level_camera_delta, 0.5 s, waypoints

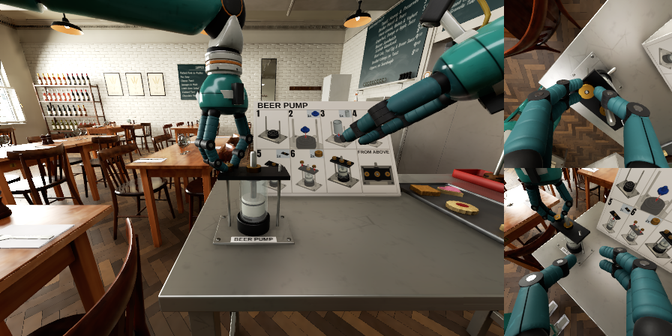R 151 27 260, -54 60 59, 73 0 68, 33, tips 0 -26 145, 12 24 146, -12 25 147. L -46 92 334, 0 100 -1, 73 1 68, 15, tips 0 17 145, 12 -15 146, -12 -16 146. Base. Head 0 17. Camera 1085, 0 30 96, 100 0 0

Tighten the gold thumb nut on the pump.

R500500500 L500500498500636498485t500489496i500508497m500508497
